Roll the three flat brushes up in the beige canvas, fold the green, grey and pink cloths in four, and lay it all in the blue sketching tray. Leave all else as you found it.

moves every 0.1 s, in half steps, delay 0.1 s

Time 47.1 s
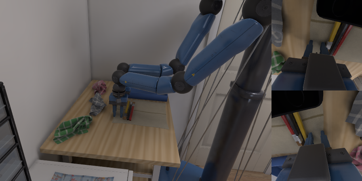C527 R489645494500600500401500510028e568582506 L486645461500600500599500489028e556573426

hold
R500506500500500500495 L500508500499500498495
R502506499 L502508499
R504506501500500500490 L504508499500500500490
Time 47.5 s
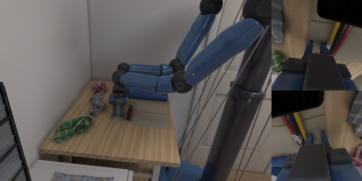C527 R489645494499600500401499510028e568582506 L486645462500600500599500489028e555573426

R504506501 L506506498500500500490
R504506501499500498497 L506506498
R506506500 L506508498499500498497
R506506500500500500497 L508506498499500498495
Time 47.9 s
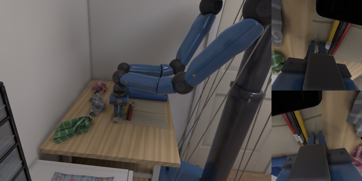C527 R490645494499600500401499510015e569582506 L486645461499600500599501490018e556574425

R508508500 L508506498499500498494
R508508500499500498497 L508506498500500500490
R508506500 L508506498498500501497
R508508500501500498497 L506506498498500499500
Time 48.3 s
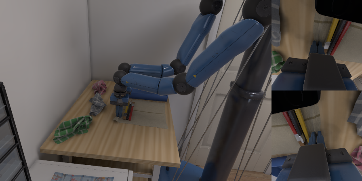C527 R490645494499600499401499510009e570582506 L487645461499600500599501490007e557574425

L506506498
R506508500 L506508498499500498497
R509508502 L506508498499500498497
R509508502499500498495 L508508498
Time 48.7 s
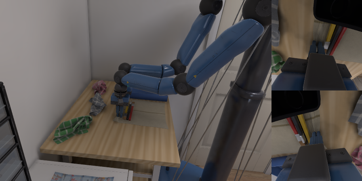C527 R491645494499600500401499510003e570583506 L488645461499600500599501490009e558575425

hold
R504510501
L503508497500500500495
R504508501
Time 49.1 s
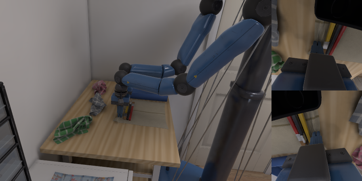C527 R492645494499600500401499510002e571583506 L488645461499600500599501490002e558575425

hold
hold
L501508498
hold
R502510501
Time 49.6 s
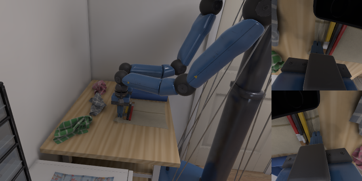C527 R492645494499600500401499510002e571583506 L488645461499600500599501490002e559575425

hold
hold
R502508501 L501506498
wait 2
R502504501501500502500 L501504498
R502502501501500504500 L501500498499500502500
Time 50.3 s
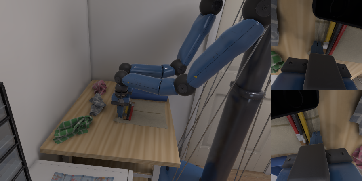C527 R492645494500600500401500510002e571583506 L488645461499600500599501490002e559575425

R504496501502500506500 L503494497500500506500
R504490501502500508500 L503488497500500508500
R504486501503500510500 L504486499501500510500
R504486501503500512500 L502488499501500512500
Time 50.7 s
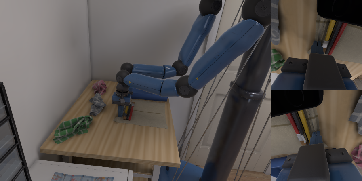C527 R492644494495600500401495510002e574584507 L489644461496600500599504490002e562577424

R506488500504500514500 L504488499502500514500
R506488500502500514500 L506488500502500514500
R508488500502500516500 L510488499502500516500
R510488499503500520500 L512488497501500518500
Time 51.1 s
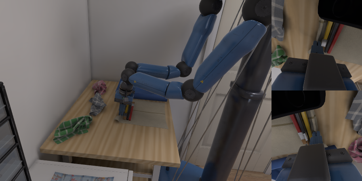C527 R493641494485599502402485510002e580586507 L490641461486599501598514490002e568580421

R512490499501500520500 L512490497501500520500
R514492498501500520500 L514492498503500520500
R514494498503500520500 L514494498503500520500
R514496498504500522500 L514496498502500522500
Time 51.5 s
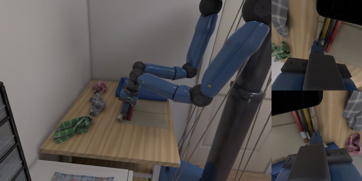C527 R496639493471596503405471509002e591587509 L492639461472596503595529490002e577584417

R514498498502500522500 L514496498502500522500
R516498498502500522500 L514496498502500522500
R516496498502500522500 L516498500502500522500
R516496498501500520500 L516498498503500520500
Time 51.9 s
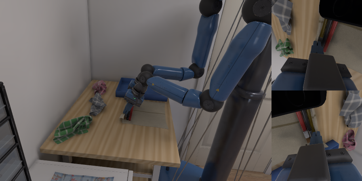C527 R499638493456590505411455509002e602588511 L495638460456590504589544491002e587586412

R514498498503500520500 L514498498503500520500
R514500498503500520500 L514500498503500520500
R514502498501500520500 L514502498501500520500
R514504498501500518500 L514502498501500518500
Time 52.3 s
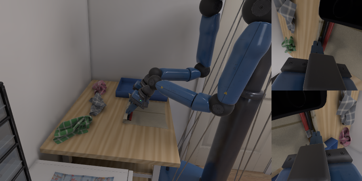C527 R502638493443582506419442508002e612587515 L499637460443582506581557492002e595588407

R514504498502500516500 L514504498502500516500
R512504499502500516500 L512504499502500516500
R508502500501500512500 L508502500501500512500
R506502500502500508500 L506502498502500508500
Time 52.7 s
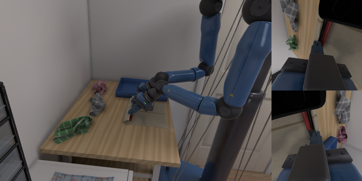C527 R505638492432573507427432507002e618586518 L502638460433574506573568492002e600588403

hold
hold
hold
hold
hold
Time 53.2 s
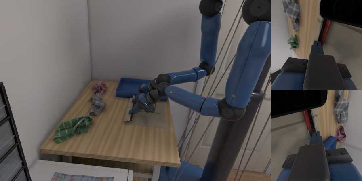C527 R506639492430571508429429507002e620585519 L503638460430571507571570493002e602588402

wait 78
R502500499499500502500 L502500501499500502500
R506500498500500506500 L506500500500500506500
R510500497500500508500 L510500499500500508500
R512500499500500508500 L512500499503500510500
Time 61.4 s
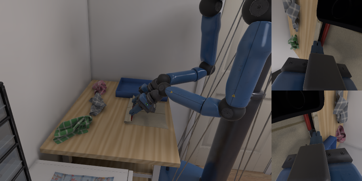C527 R506639492428569507431428507002e621585520 L503639460429570507570571492002e602588401

R512502499500500508500 L512502499503502510500
R510502497500500508500 L510504499501502510500
R510504497500500508500 L508504500500500508500
R510504499500500506500 L508504500502500506500
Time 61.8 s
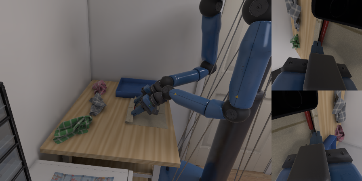C527 R509639492424565507435424507002e623584522 L506639460424565508564576493002e605588398

R508504500502500506500 L510506499502500506500
R508504500502500506500 L510506499
R508504498 L508504498499500504500
R506504498501500502500
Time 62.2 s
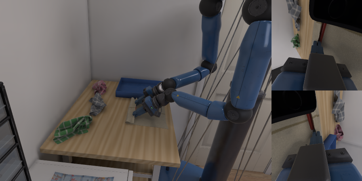C527 R511640492421561508439421506002e625584524 L508640460422562508561579494002e606588397

L502500499501500502500
hold
hold
hold
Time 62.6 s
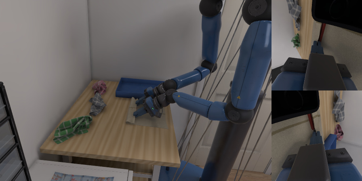C527 R512641491421560508440420506002e625583525 L508641459421560508560580493002e606587396

R500500500500500500514 L500500500
hold
hold
hold
hold
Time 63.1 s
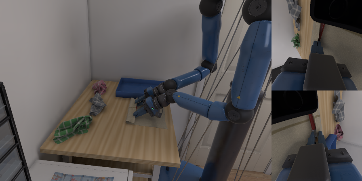C527 R512641491421561508440420506016e625583525 L508641459421560508560580493002e606587396

hold
hold
hold
hold
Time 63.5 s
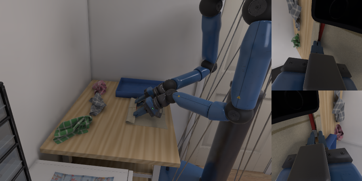C527 R512641491421561508440420506016e625583525 L508641459421560508560580493002e606587396

hold
R504498501500500500503
R510494499500500500504
R514492498
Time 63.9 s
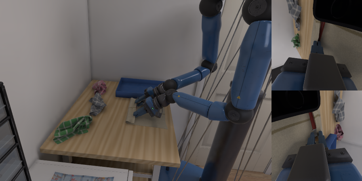C527 R512641492421561508440420506016e625583525 L508641459421560508560580493002e606587396

R516490498500500500506
R514488498
R512488499500500500503
R510486499499500498500
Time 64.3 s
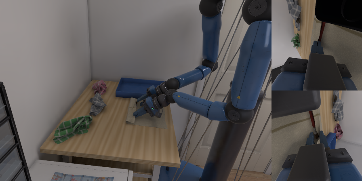C527 R515638491421561508440420506025e627582528 L508641459421560508560580493002e606587396

R506484498499500496500
R506484498498500492500
R504484501499500490505
R504488501500500492500
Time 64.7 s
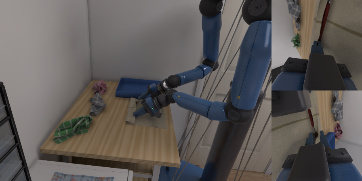C527 R517635491424564507436423507030e628582529 L508641459421560508560580493002e606587396

R504490499498500494500
R502494499499500496500
hold
hold
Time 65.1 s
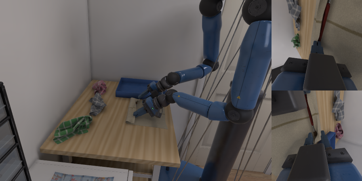C527 R518633491426567507433426507030e628582528 L508641459421560508560580493002e606587396

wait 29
R498498499500500494505
R493496496499500488511
R488494495498500484500
R488494495499500480516
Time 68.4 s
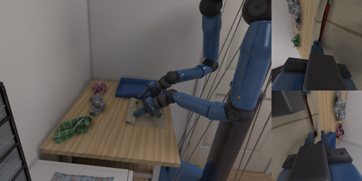C527 R517633491429570507430429507030e627583526 L508641459421560508560580493002e606587396

R488494495498500476500
R488494493497500472505
R486496493497500472500
R484496496497498472505
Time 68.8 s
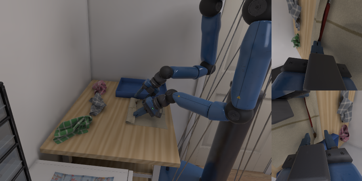C527 R514632489443582506418443509051e620585520 L508641459421560508560580493002e606587396

R487498497497498472500
R487500497497500474503
R487502499497500474500
R488504501497500474500
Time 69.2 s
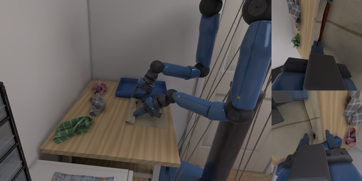C527 R511631488461592503408461509059e608588514 L508641459421560508560580493002e606587396

R488508501499500471500
R486508502499500471505
R486508502497500474500
R488510501496500476500
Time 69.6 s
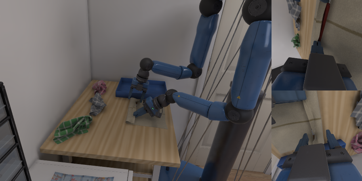C527 R508633489481598502402481509064e595588509 L508641459421560508560580493002e606587396

R492512500497500482500
R494512502499500488500
R496512501500500492500
R498514501501500496503
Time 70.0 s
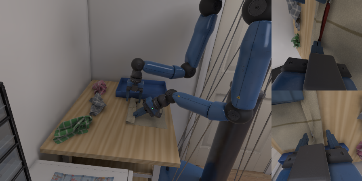C527 R506636489496600500401496509064e586587507 L508641459421560508560580493002e606587396

R500516500499500498500
R500518500499500498500
R498520501499500498500
R498520501499500498500
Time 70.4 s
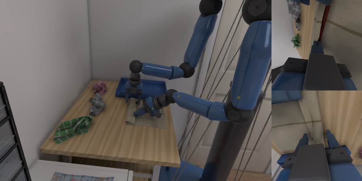C527 R506639489499600500400499509064e584586507 L508641459421560508560580493002e606587396

R500516500
R500514500
R500512500
R500508500499500498500
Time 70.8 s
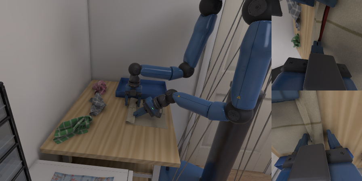C527 R506643489500600499400500509067e584586507 L508641459421560508560580493002e606587396

hold
hold
hold
R500500500500500500497
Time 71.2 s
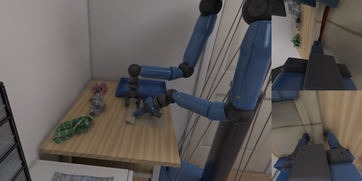C527 R505644489501600499400501509067e583586507 L508641459421560508560580493002e606587396

hold
hold
R500498500501500502497
hold
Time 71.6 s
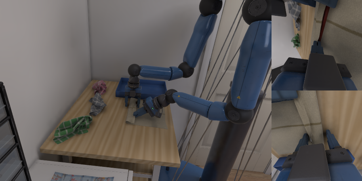C527 R505644489500600499400500509061e583586507 L508641459421560508560580493002e606587396

R502500499500500500497
hold
R500500500500500500497
hold
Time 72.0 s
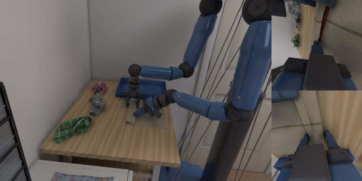C527 R506644489500600499400500509055e583586507 L508641459421560508560580493002e606587396

R500498500500500500497
hold
R500500500500500500497
hold
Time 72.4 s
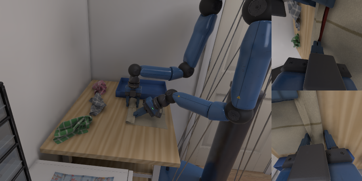C527 R506644489500600499400500509049e583586507 L508641459421560508560580493002e606587396

R500500500500500500497
hold
R500498500500500500497
hold
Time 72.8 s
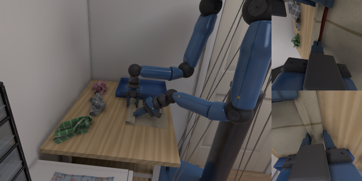C527 R505644489500600499400500509043e583586507 L508641459421560508560580493002e606587396

R500500500500500500497
hold
R500500500500500500497
hold
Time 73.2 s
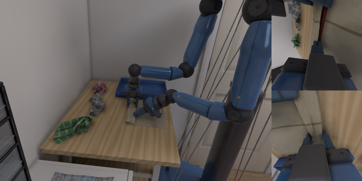C527 R505644489500600499400500509041e583586507 L508641459421560508560580493002e606587396

R500500500500500500497
hold
hold
hold
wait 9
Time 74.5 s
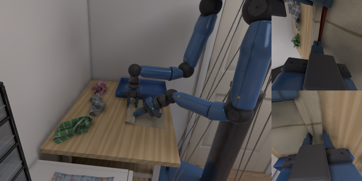C527 R505644489500600499400500509040e583586507 L508641459421560508560580493002e606587396

hold
hold
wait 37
L500500500500500500514
hold
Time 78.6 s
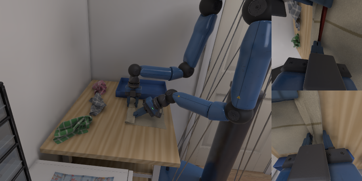C527 R505644489500600499400500509040e583586507 L508641459421560508560580493002e606587396

hold
hold
hold
hold
hold
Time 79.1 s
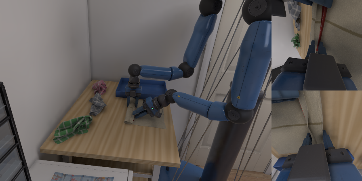C527 R505644489500600499400500509040e583586507 L508641459421560508560580493016e606587396

hold
L506496500500500500503
L512494499500500500504
L516492498
L518490497500498500500
L514490498
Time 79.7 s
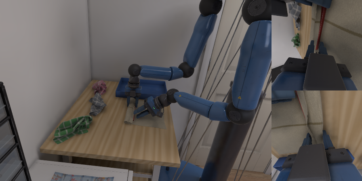C527 R505644489500600499400500509040e583586507 L510640459421560508560580493020e607587395

L510488499500500500505
L504486501499500496500
L500484500499498490503
L498480501499498482500
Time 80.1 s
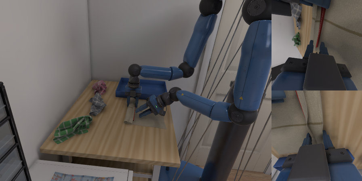C527 R505644489500600499400500509040e583586507 L513637459421561507561579494025e608587393

L498478501498500476503
L496480501497500474500
L496480501496500470503
L496482501496500470500
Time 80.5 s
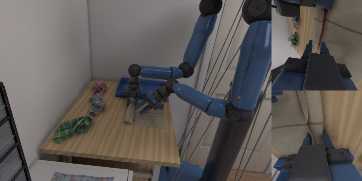C527 R505644489500600499400500509040e583586507 L512633459432573506573568493031e606588397

L496486501497500472500
L494488502497500474500
L492488500497500474500
L488492501497500472500
